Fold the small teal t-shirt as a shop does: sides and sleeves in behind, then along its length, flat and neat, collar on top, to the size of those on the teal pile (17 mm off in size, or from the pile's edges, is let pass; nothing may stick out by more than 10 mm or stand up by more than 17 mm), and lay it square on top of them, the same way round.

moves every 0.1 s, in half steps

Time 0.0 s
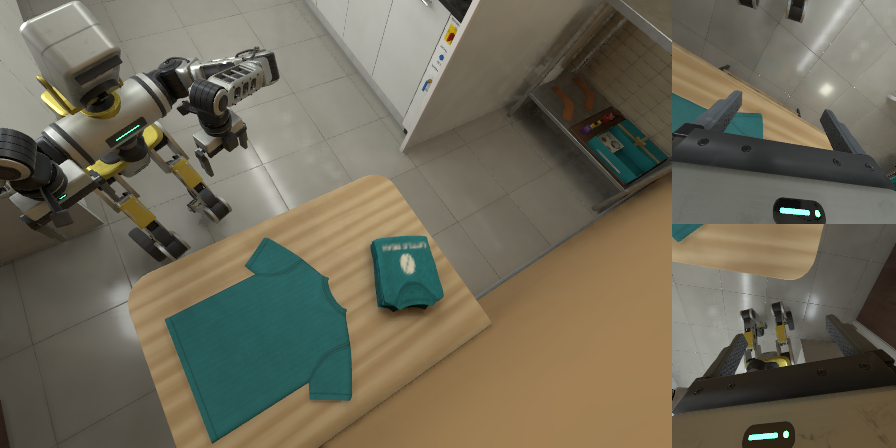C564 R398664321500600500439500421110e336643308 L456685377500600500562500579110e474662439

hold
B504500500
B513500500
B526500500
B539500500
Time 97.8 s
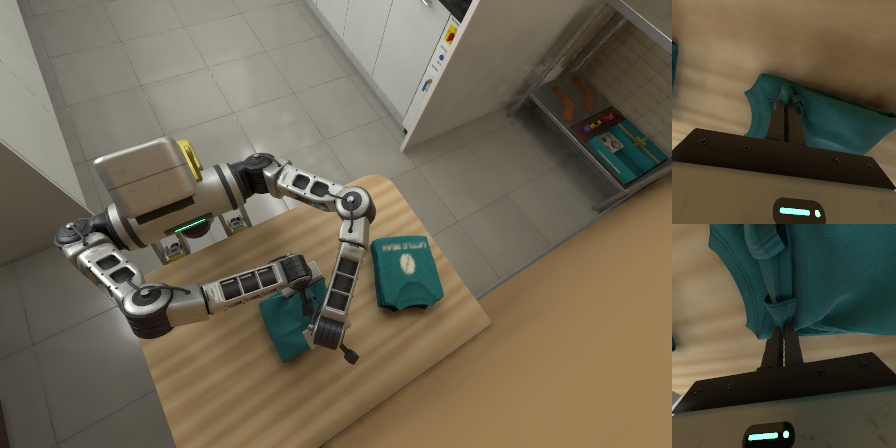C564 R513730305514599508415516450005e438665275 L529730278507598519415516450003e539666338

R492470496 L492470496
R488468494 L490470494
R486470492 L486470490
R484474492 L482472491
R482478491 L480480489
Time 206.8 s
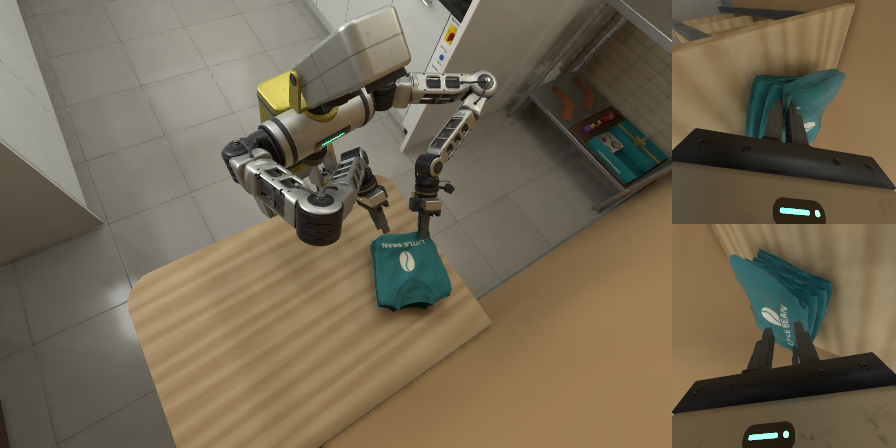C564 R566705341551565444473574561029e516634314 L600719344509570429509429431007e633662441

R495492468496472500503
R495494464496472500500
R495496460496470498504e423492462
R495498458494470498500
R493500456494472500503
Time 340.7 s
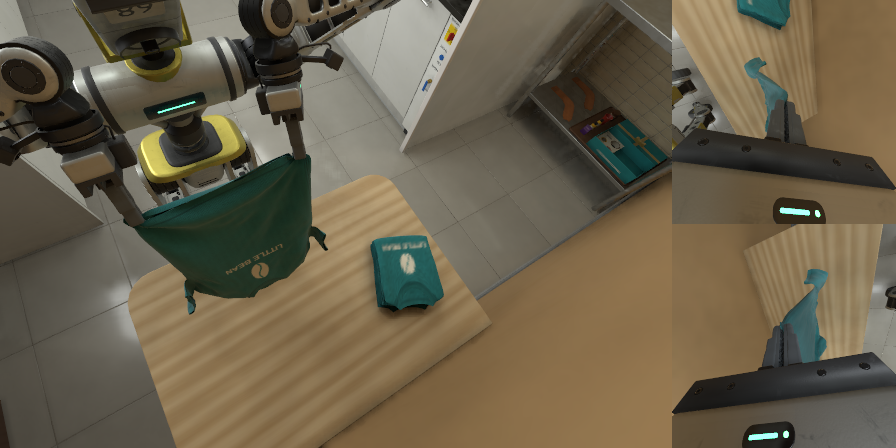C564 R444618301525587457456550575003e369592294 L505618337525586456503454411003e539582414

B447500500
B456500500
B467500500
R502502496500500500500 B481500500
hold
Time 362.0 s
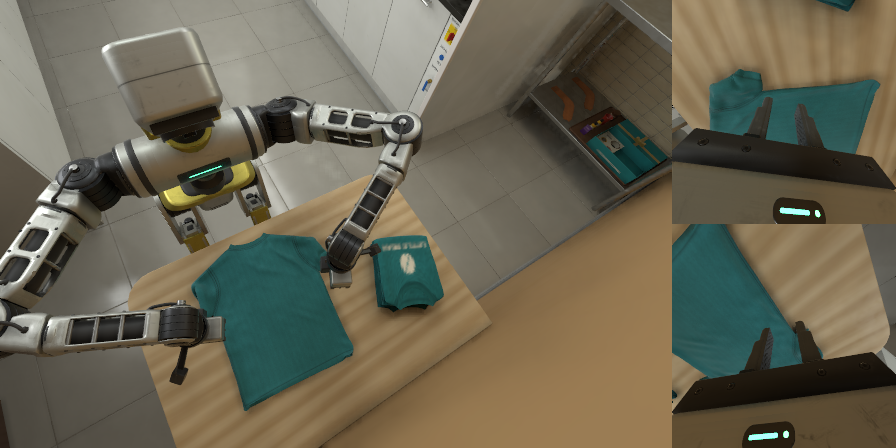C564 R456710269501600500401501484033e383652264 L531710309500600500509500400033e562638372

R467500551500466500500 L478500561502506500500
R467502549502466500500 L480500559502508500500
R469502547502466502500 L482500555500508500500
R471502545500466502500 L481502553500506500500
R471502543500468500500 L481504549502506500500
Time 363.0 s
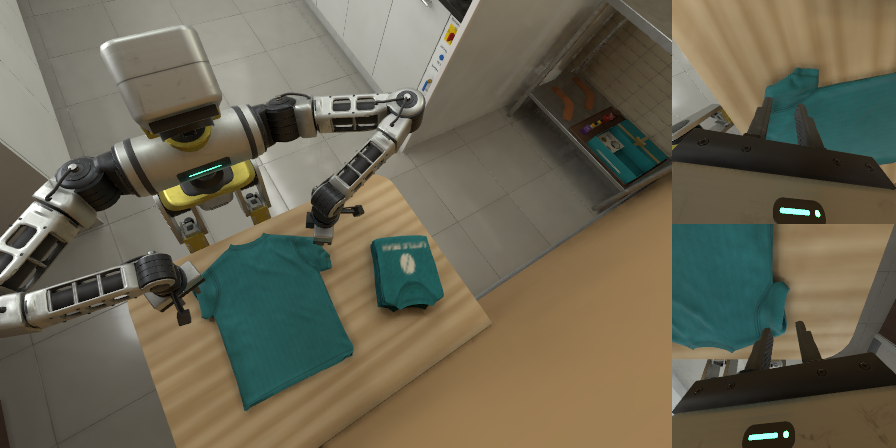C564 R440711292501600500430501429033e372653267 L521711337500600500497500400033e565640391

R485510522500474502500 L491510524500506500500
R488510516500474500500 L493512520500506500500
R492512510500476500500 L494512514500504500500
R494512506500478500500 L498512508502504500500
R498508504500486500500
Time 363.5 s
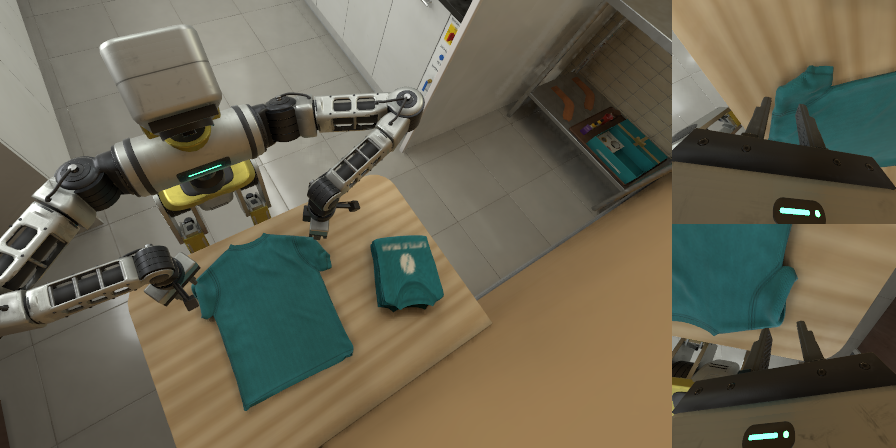C564 R437714296501600500449500414036e371655267 L519714342500600500492501400036e566642394

L500502500
R500500500
hold
R500500500500502500500
R500500500500510502500
R500502502502520502500 L498502500500500502500
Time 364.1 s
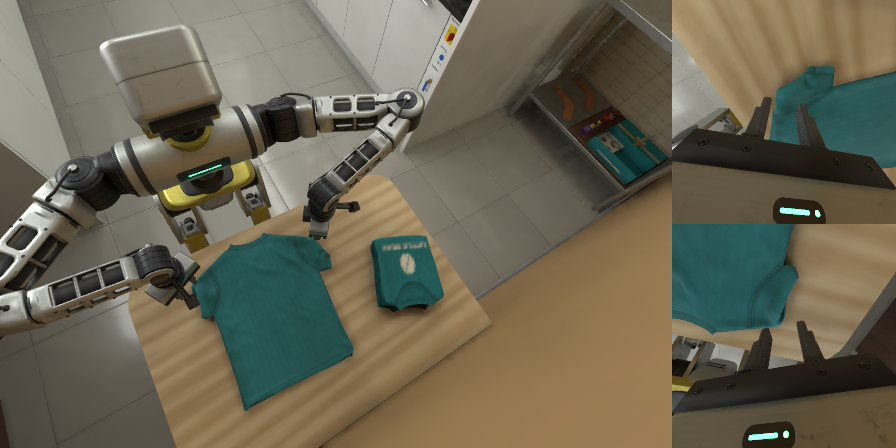C564 R437715297500600500448500415036e372655267 L519715342501600501492501400036e566642394

R500504504502526502500 L496504500
R502504504500528502497 L496504500500498500500
R502506506500528502500 L496506500
R502508508500528502500e508498496 L494508500502498502500
R502510510500530502500e512498496 L492510500
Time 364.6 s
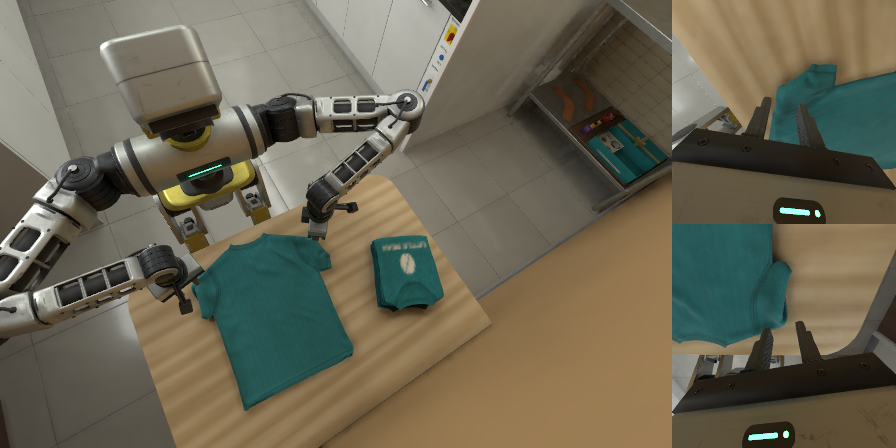C564 R438716298498600501427500431033e374656266 L518716342499600501493501400036e566643392

R502510512500532502500e512504496 L492510500500498500497
R502512512500534502500e514506496 L492512502500498500500
R502512512500534502500 L492512502
R504512512502534502500 L490512500502498502500
R502514514502534502500 L490514500
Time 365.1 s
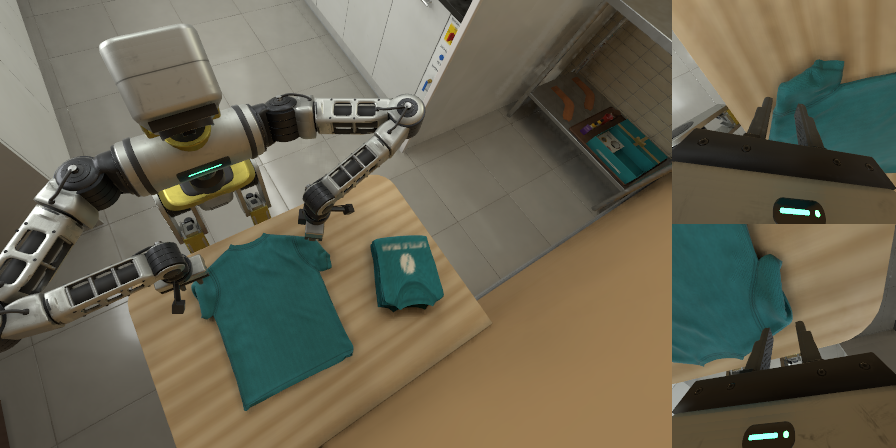C564 R438720301497600502409498458033e378657265 L516719342498600502495502400033e566643389

R502512514500534502500 L490514498
R504512516500536502500 L490514500500498500500
R504514514500536502500 L490514500
R504514514500536502500 L490514500502498502500
R502514514502536504500 L490514500
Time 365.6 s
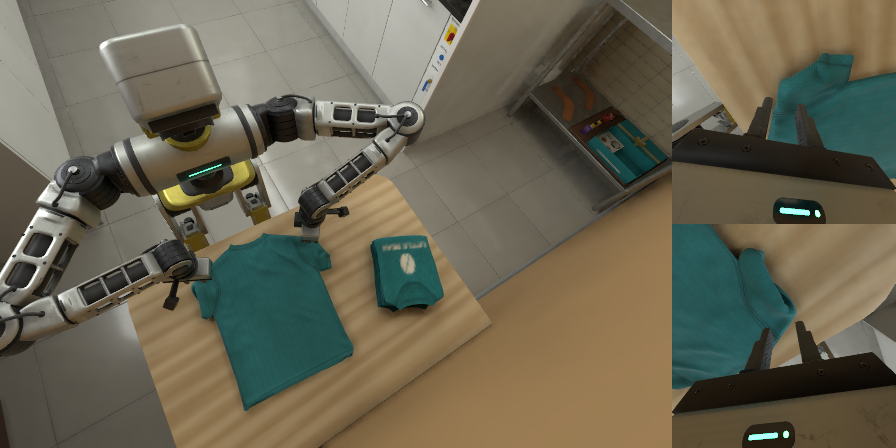C564 R439723305496600504400496491033e382661264 L513723342498600503497503400033e566645385

R502514514502534504500e514506498 L490514500
R502514514500534502500 L490512500500498500500
R504512512500534502500 L492512500502498500500e497498482
R504510512500532502500 L492512500502498502500
R502510512500532502500 L492510500
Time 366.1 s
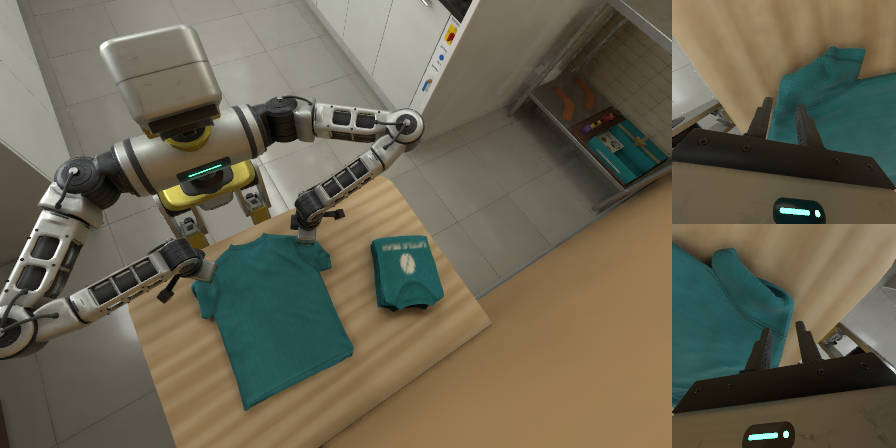C564 R441727309495600506403493524033e385663264 L510727342497600505498505400033e565645380

R502510512500532502500 L492508500500498500500
R502508510500530502497 L494508500500498500497
R502506506502528502500 L496508500
R502506506502528502500 L496506500502498502500
R500504504500526502500 L496504500
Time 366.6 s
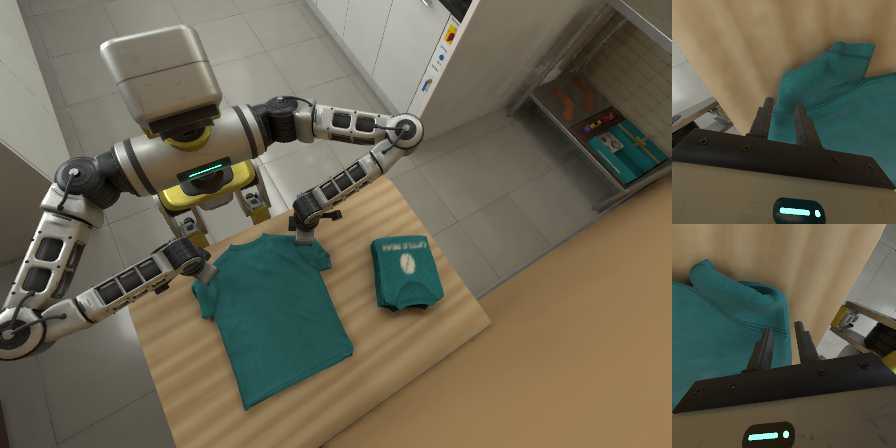C564 R441729311495599509414491551030e386666264 L509729342496600505500505400030e565647378

R500504502500522500500
R500508502500512500500 L500506502
R500512500500504500500 L500514500e502518500
R502516500 L500518500e502526500
R500518500 L500518500e502520498
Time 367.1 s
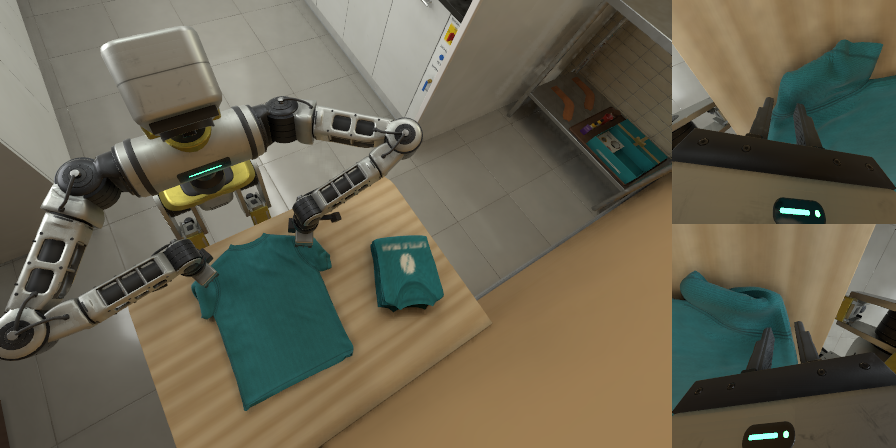C564 R441731312495599509420491560030e386669264 L509731342496600506500506400030e566650378

R500518500 L500516500e500514496
R500516500 L500516500
hold
hold
hold
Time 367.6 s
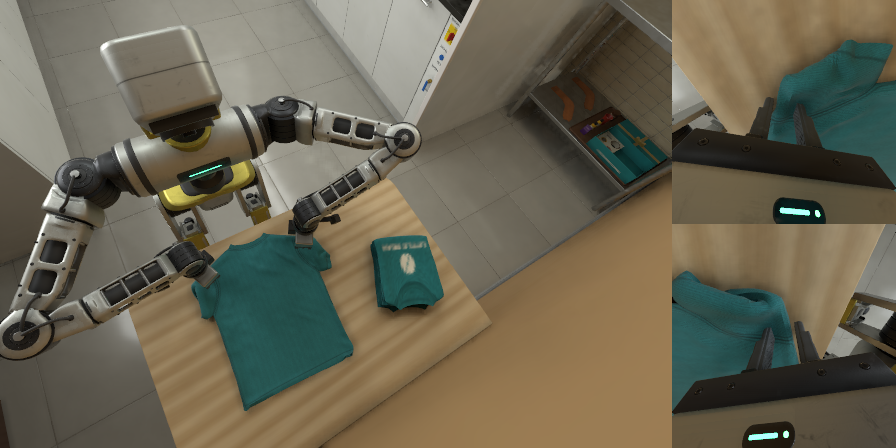C564 R441735312495599509420491559030e386670264 L509735343496600506500506400030e566652377

L500500500
hold
R500502500 L500502500
L500506500
R500502500 L500506500
R500502500 L500506500
L500506500
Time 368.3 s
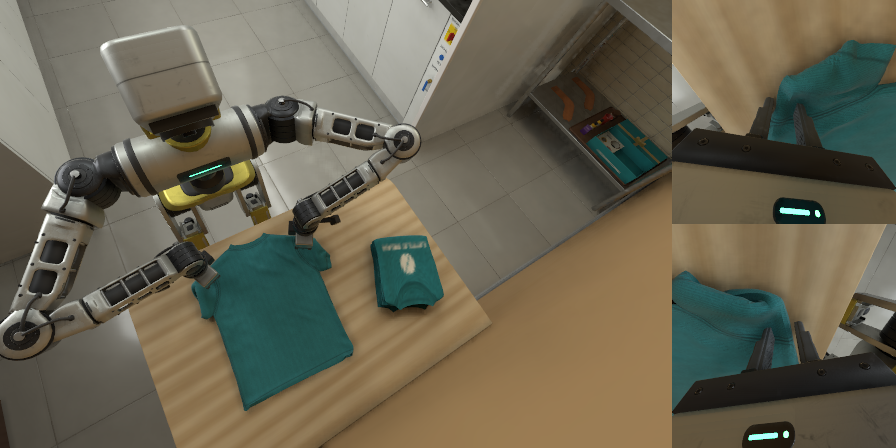C564 R441735312495599509420490559030e386670264 L509736343496600506500506400030e566653377

R500502500 L500506500
R500504500 L498508502
hold
hold
R500500500
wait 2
R502500498500500500496 L500506500502500500497
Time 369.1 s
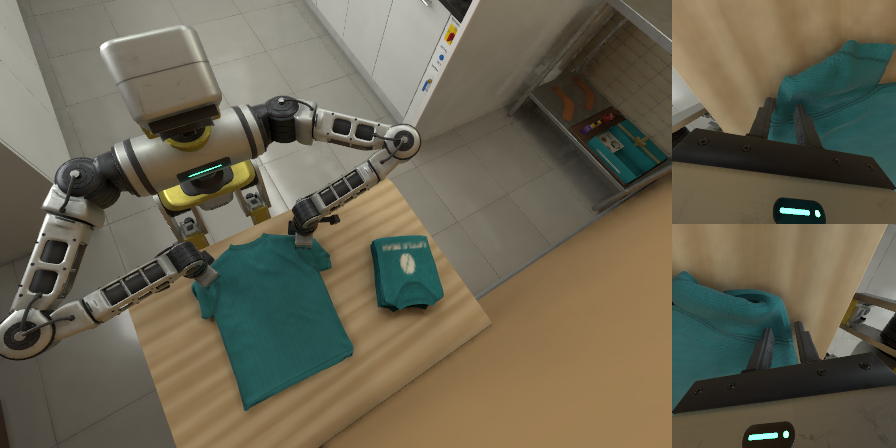C564 R441736312495599509420491559030e386671264 L509736343496600505500505400030e566653377

R504502498 L500506496
R504502496500500500496 L500506496502500502495
R506502496 L500506494
R506504496500500500495 L500506496502498500496
L500506494
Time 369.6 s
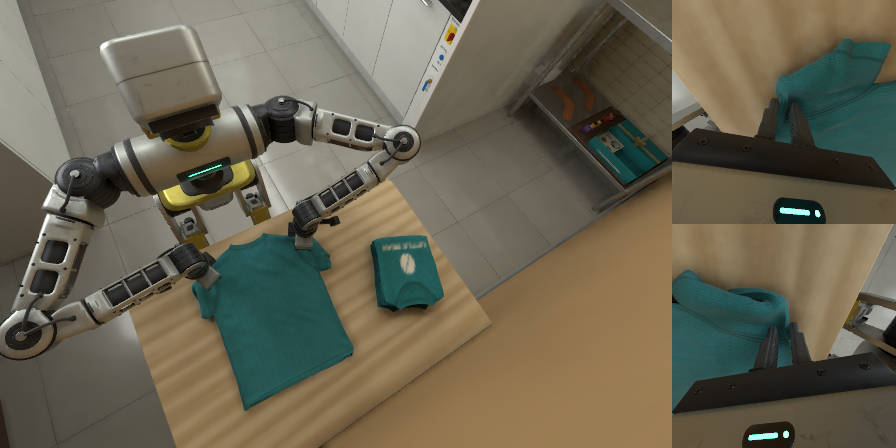C564 R442736311495599509420491559017e387671264 L508736341496600505501505400017e565653376

R504502498500500500496 L500506496502500500496
R506504496 L500506494
R504504496500500500497 L500506496500500502497
R504504498 L500504494
R504504498500500502495 L500504496502500500495
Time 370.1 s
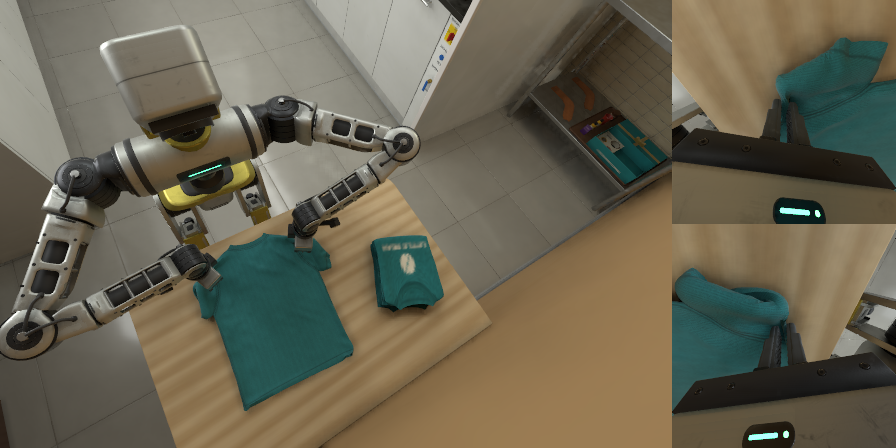C564 R443736310495600509420491559010e387671264 L508736340496600505501505400010e565653375

R504504498500500502495 L500504496502500500495
R502504498
hold
hold
L502504498
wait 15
R500506498
hold
R500504498
hold
hold
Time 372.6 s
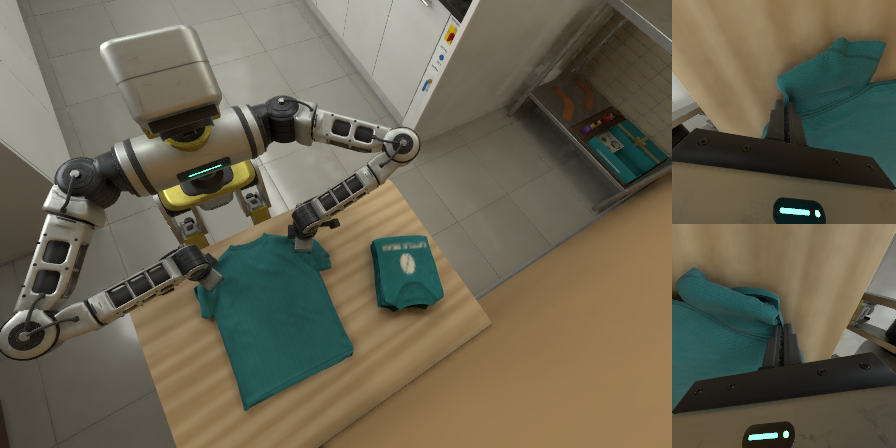C564 R444736310495599509420491559003e388671264 L508736340496600506501506400004e565653374

hold
hold
hold
hold
hold
hold
hold
hold
R500506500
hold
R500504500
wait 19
R502490500 L498492496
R506478500502500500500 L498478494
R508472500 L496472494
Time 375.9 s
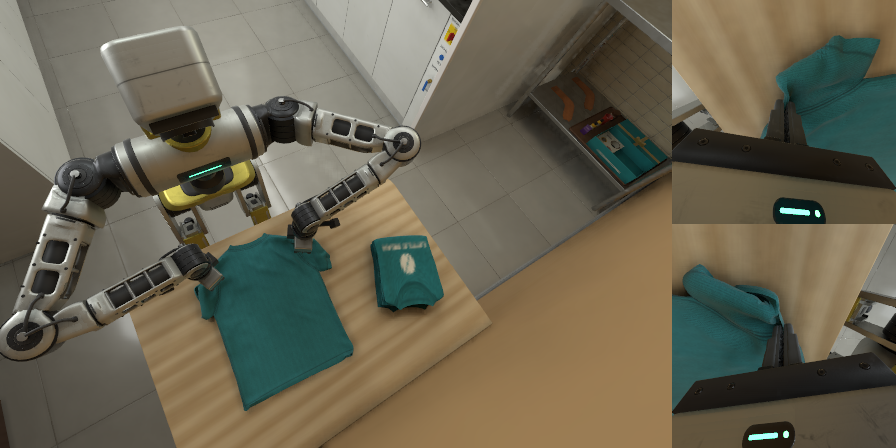C564 R444733310495599510420490559003e388670264 L508733339496600506501506400004e565652374

R508472502 L492472494
R510474502 L492474492
R514474502 L492474490
R516472504 L490472488
R516470504 L486470488
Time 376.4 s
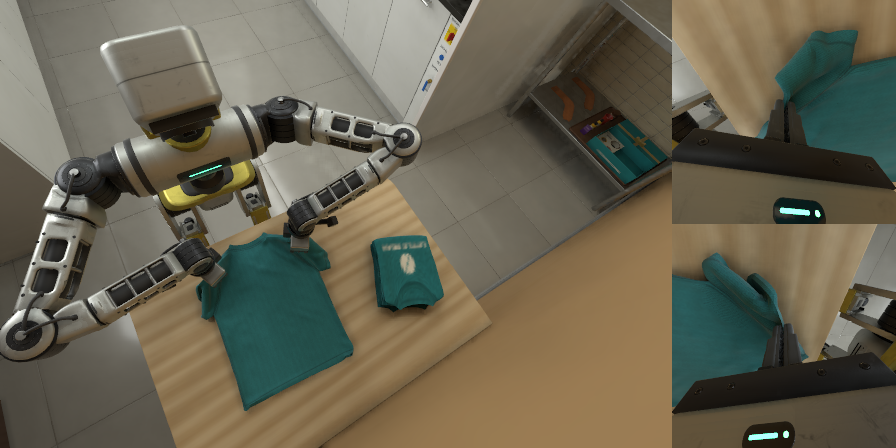C564 R448725311495599510420490559003e392666263 L505726337496600506501506400004e564648372

R520470503 L484468488
R522470505 L484468486
R522476507 L482476487
R522484507 L482484489e487480476
R514492504 L490492492e492490484
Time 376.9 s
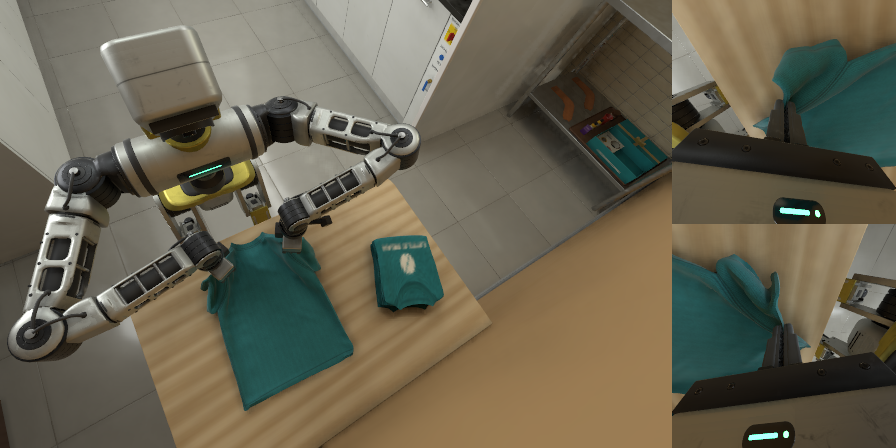C564 R454719312495599510420490559003e399662263 L501719333496600506501506400004e561643367

Le498498496
hold
hold
hold
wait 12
R498486492498506498500 L506486496498494498500
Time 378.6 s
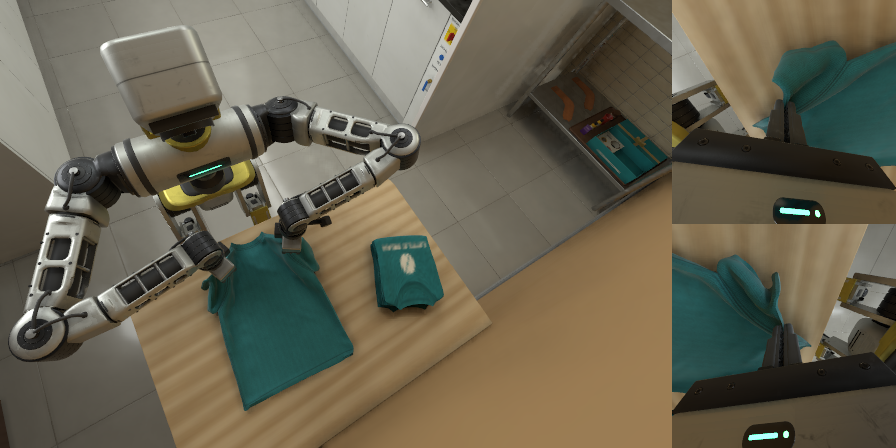C564 R454719312495599510420490559003e400662263 L501719333496600506501506400004e561643366

R495474482494512498500 L514474494496490496500
R493470478494512498500 L516470492496488496500
R495472480496512498500 L514472492498488498500
R495476480496512498500 L514474492498488498500
R495476480496512500500 L516476494498488498500
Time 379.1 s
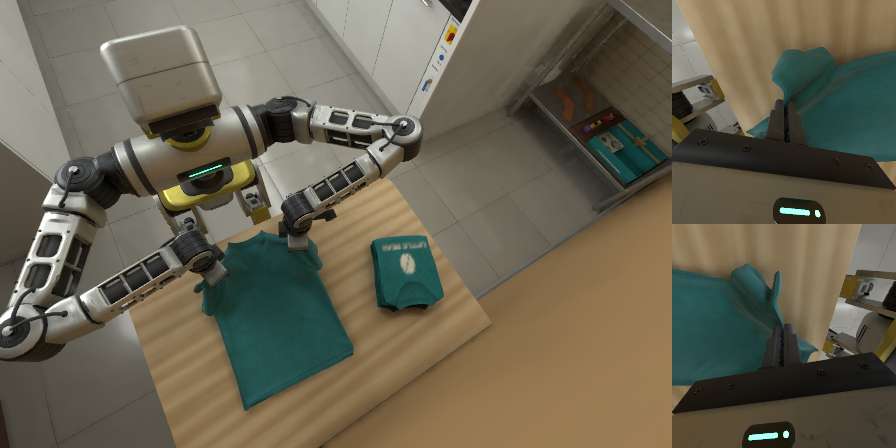C564 R453711307498600506427495568003e395657263 L505712331498600503512503401004e562640371

R495478480496512500500 L514476494498490498500
R495480480496510498500 L512478494500490498500
R495480482496510498500 L514480492500490498500
R495482482496510498500 L514482492498490500500
R497484482496510498500 L512484492498490500500
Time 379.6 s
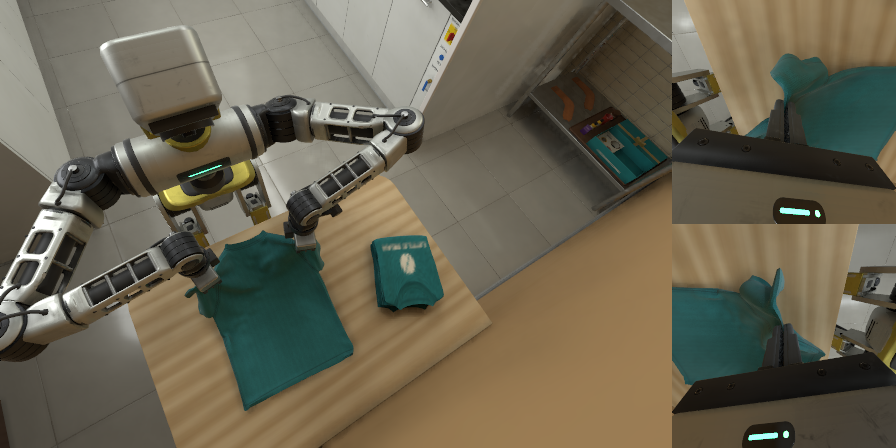C564 R451706302499600502434498575003e390654263 L508706329499600501521501402004e562637375

R495484482498510498500 L512484492498492498500
R495486482498510500500 L512486492498492498500
R498488484498510500500 L512488494498492498500
R500492490
L502498498500498500500
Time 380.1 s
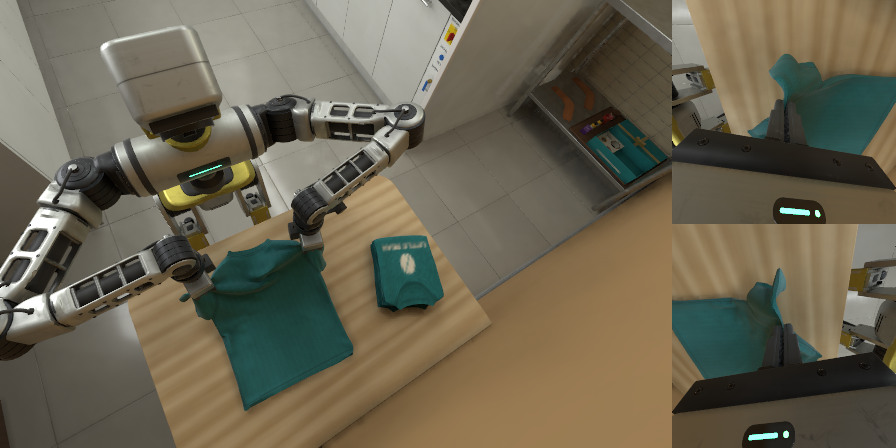C564 R450702297500600500441500581003e387652263 L511702327500600500528499404004e563636376

hold
hold
hold
hold
R498500500
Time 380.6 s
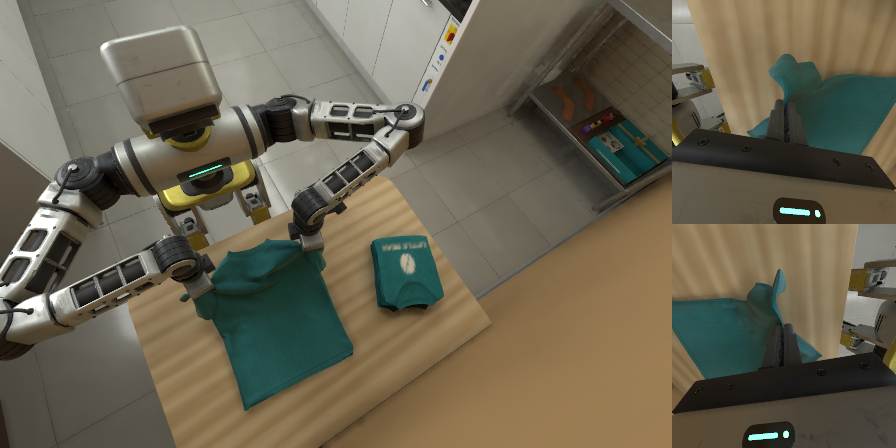C564 R450702297500600500441500581003e387652263 L511702327500600500528500404004e563636376

hold
hold
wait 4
R514500510498500500500e520492497 L514504512504500496500
R529500517498498500500e540488497 L527508521506502490500
R533500517 L531510523506502490500
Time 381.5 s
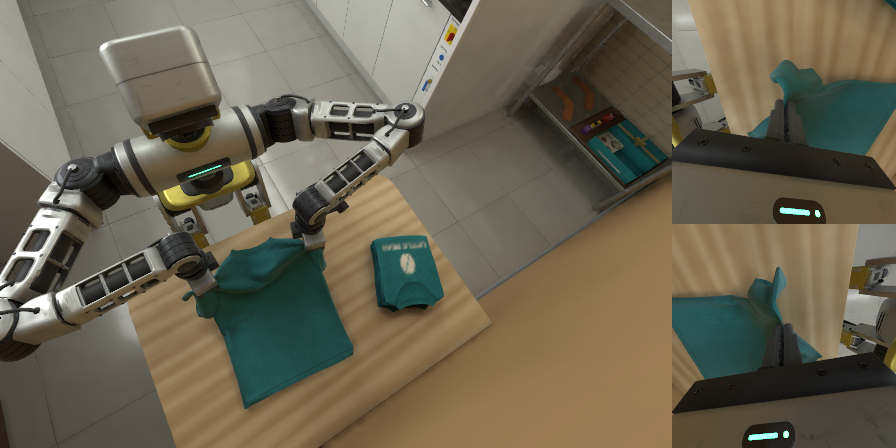C564 R453702299500600499440501580003e391651263 L514703329504600502528501404004e563637378

R526500515500498500500 L527510519506502490500
R520500513 L520514515506502490500
R518500509500498500500 L516516514506502492500
R512500508500496500500 L510516510504502496500
R506500504 L506518506502502498500
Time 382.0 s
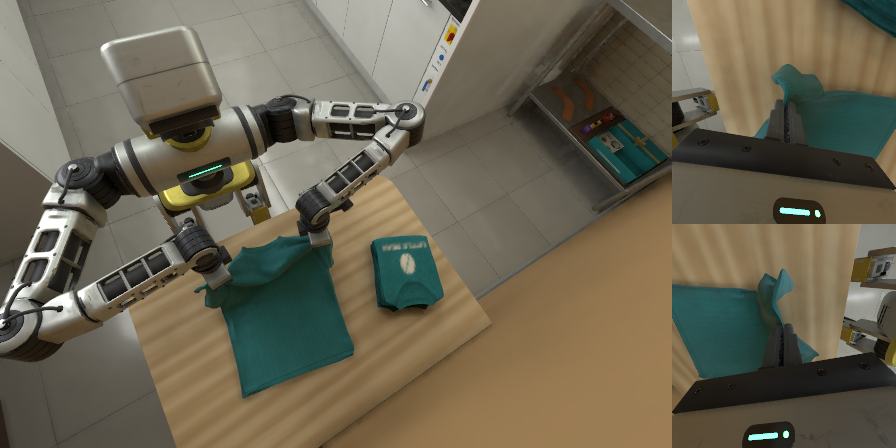C564 R459702303500600499438500579003e399650263 L520707333511599506526503403004e564638379

R502500500500498498500 L500520504502502498500e500502492
R498502500500498498500 L496522500e500500488
R494504498500498500500 L494524496500504500500e500504486
R492504496500496500500 L492526496
R490504496500496500500 L490528496500502500500
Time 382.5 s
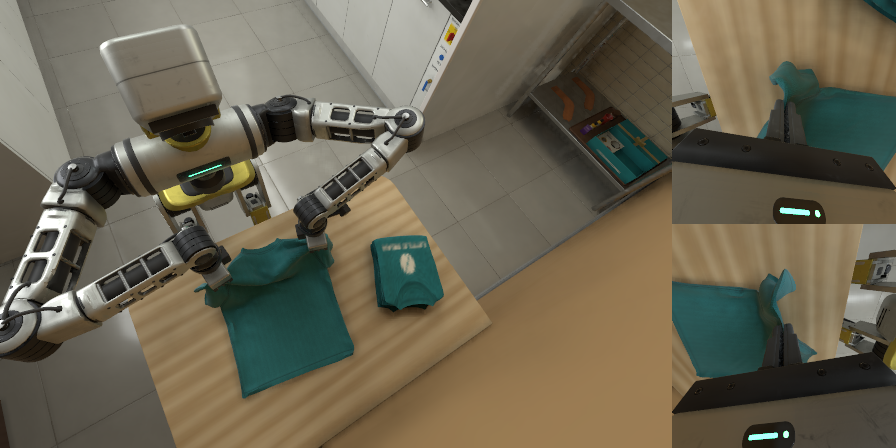C564 R458703302501600499436501577003e397651263 L519714333512599507523504403004e563640376

R488504496 L488528494500504500500
R486504494500498500500 L484528492
R482504493500496500500 L480526493500502502500
R478504491500496500500 L474526491500502502500
R476504489 L470526489498504504500
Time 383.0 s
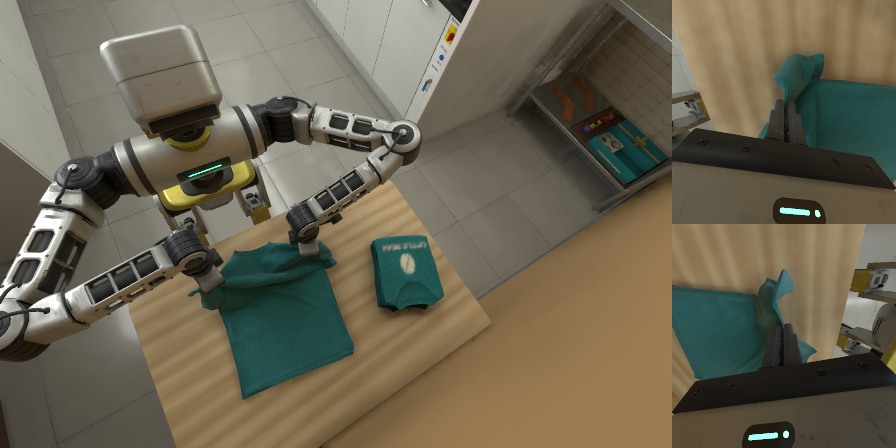C564 R454704300501600499434501575003e392652263 L513721331511599507521504402004e562643368

R476504489500498502500 L470526489
R478504491500496502500 L470524491498502504500
R480504493500496500500 L474522493498502504500
R482506493 L476522493498504504500
R484506494500496500500 L478520495498504504500
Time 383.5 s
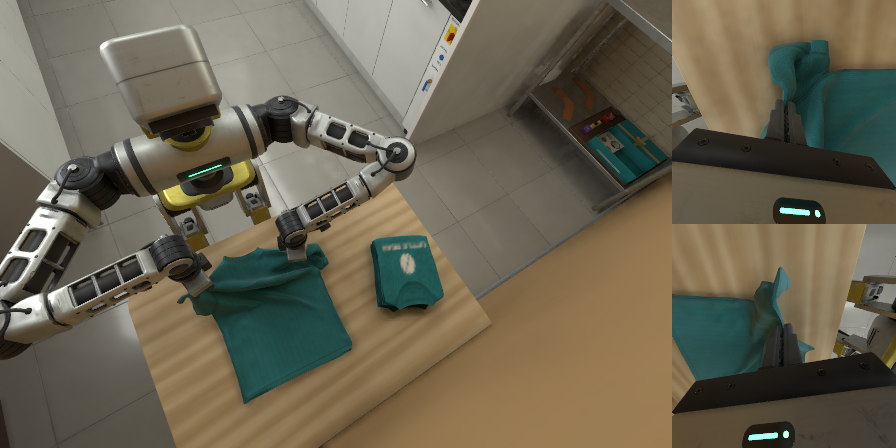C564 R448705298500600499432501573003e384653264 L506728329508600505517503402004e559647360

R486508496 L480518497496502504500
R486508496500498500500 L480518499496502504500e494506486
R488508496500498500500 L482516499498504504500
R492504498 L488508498
hold
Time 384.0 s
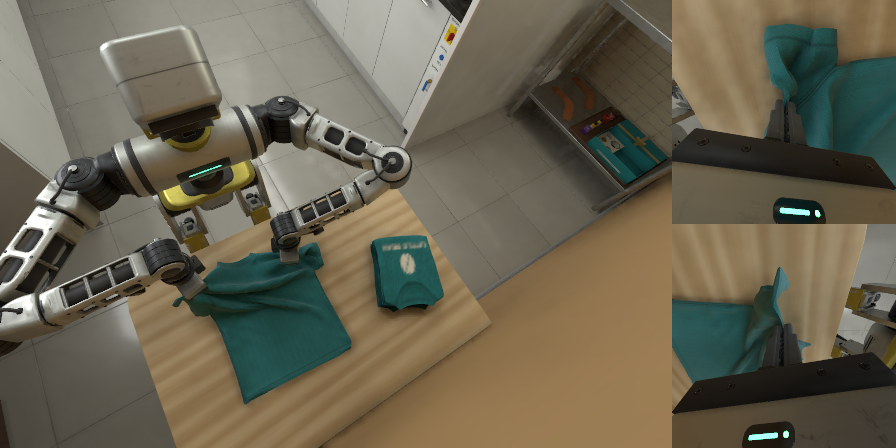C564 R444707297500600500430501572003e380655264 L501732328505600503515502401004e558650356

L500500500
hold
hold
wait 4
R496514498498498504500 L500500500500500502500
R494528496496498508500
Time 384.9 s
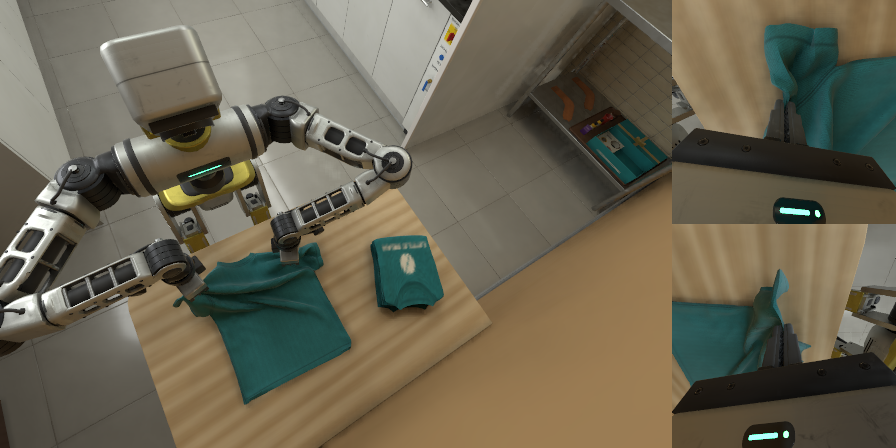C564 R444708297499600499430500571003e380655264 L501732328504600503514502401004e558650357

R494532498496498510500 L500502500498500502500
R494530500496498508500
R496528502496498506500 L500502502
R498528502 L500502502500500502500
R502528504500498502500 L502502504498500502500
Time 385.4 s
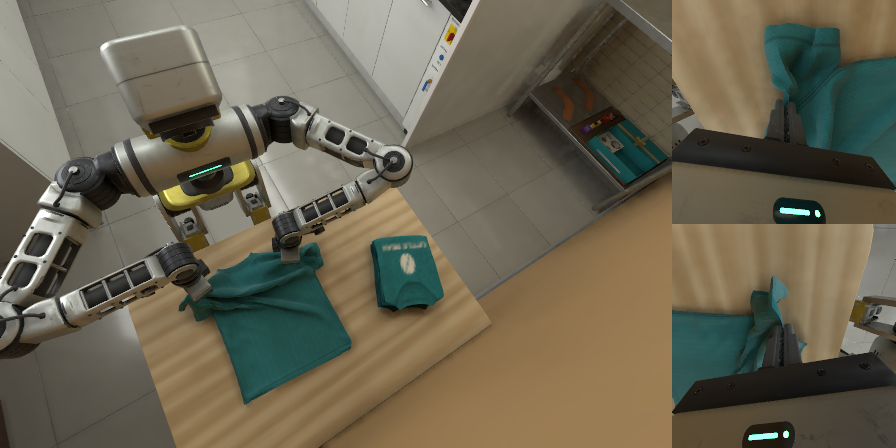C564 R443718297492600496429497570003e384659264 L501733329503600502514501401004e559650358

R504528506 L504502506498500502500
R508528510502496502500 L506502508498502504500
R512526512 L508502510498504504500
R514524516504498502500 L508502510498504502500
R514524516504498502500e524506497 L508502510500504502500
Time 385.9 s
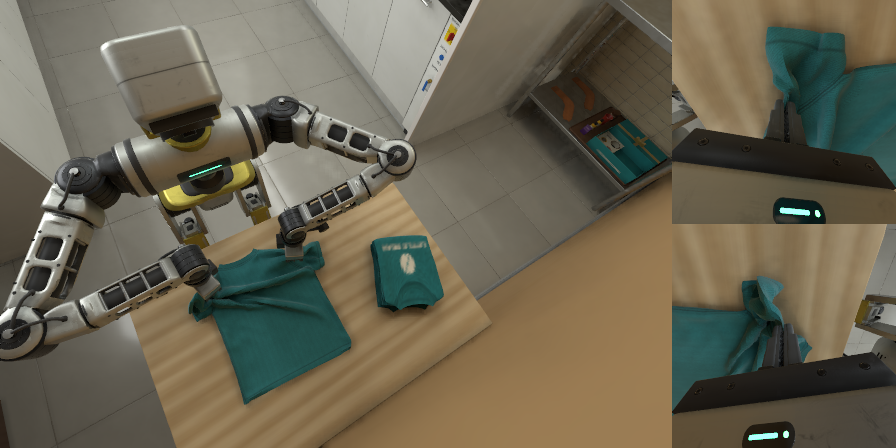C564 R446725300491600498427494568003e389664263 L503733331500600500512500401004e561651363

R514522514502496500500e524508499 L508502510
R514520516502496498500e518512499 L510502512500502500500
R514520516504498498500 L510502512500504500500
R514518516504498496500 L508502512500504500500
R515518518504496496500 L510502512
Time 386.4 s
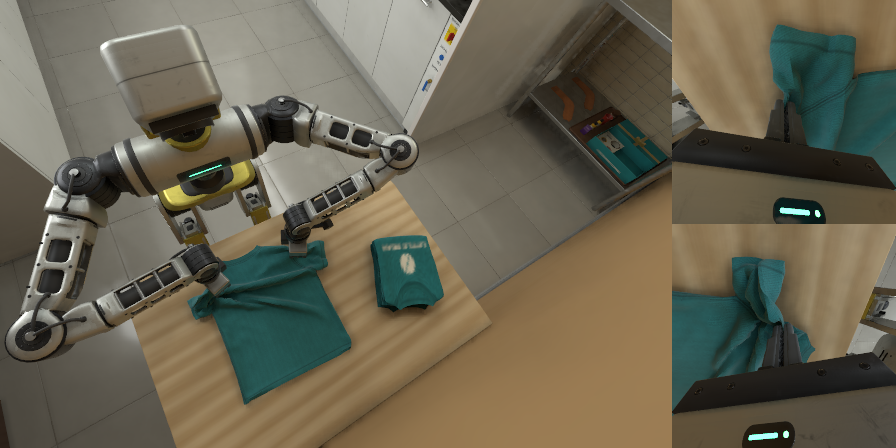C564 R450730304493600501425494566003e394667263 L505734334499600500509500400004e563651367

R513516518506496496500 L510500512500502500500
R510510512 L506500508
hold
hold
hold
R492500502 L500500504502502500500
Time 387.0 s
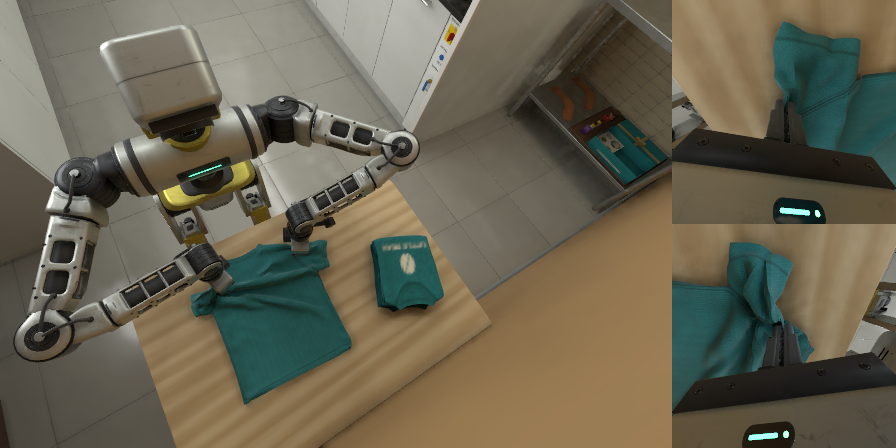C564 R451732306494600503424494565003e396669263 L506734335499600500508500400004e564651370

R486502506502498500500 L500502510502504500500
R486502508504498500500 L500502512502504500500
R486502510506498500500 L500500512504504502500
R486502510506498500500 L500500512
R486502508504496500500 L500500510504502502500
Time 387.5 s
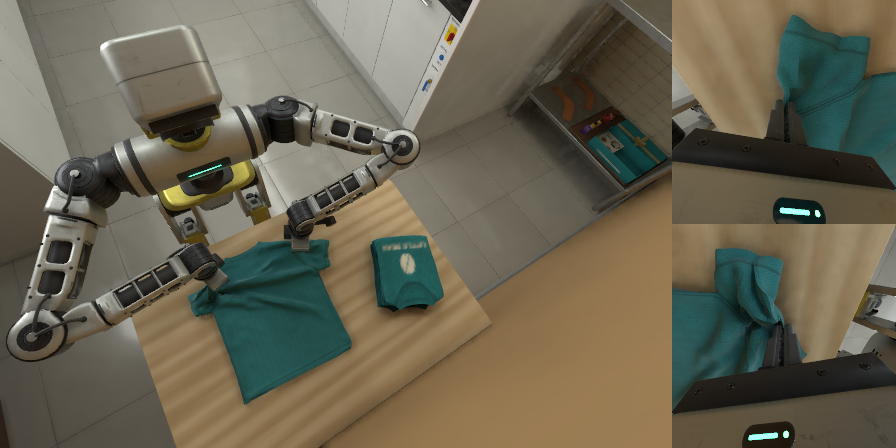C564 R448733308494600506423492563003e392670264 L506734338499600503505503400004e564651371

R486502508504496502500 L500500510504502502500
R486504508504498502500 L502502512504502502500
R484504508504498500500 L500502512504504502500
R484502508504498500500 L500500512
R486502510504498502500 L500500512502502502500
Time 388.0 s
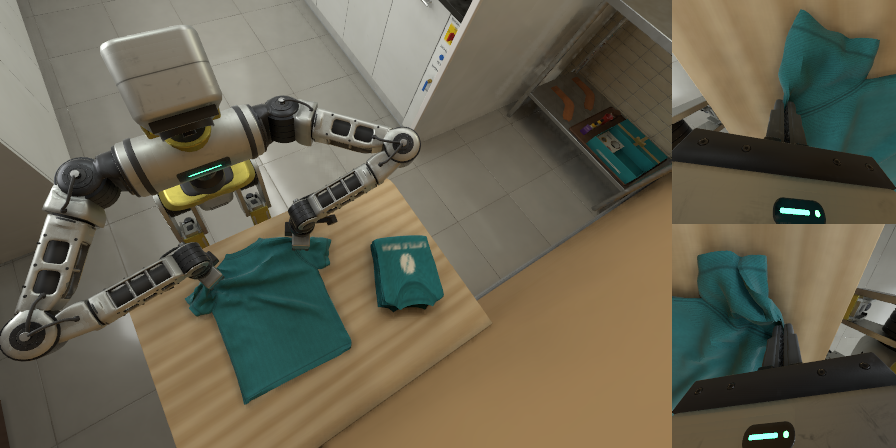C564 R444733311494599510421489561003e389670264 L507734341497600506503506400004e565652373

R486502510504498502500 L500500512504504504500
R486502508504496500500 L500500510
R486502508504496500500 L500500510502502502500
hold
L500502502502500500500
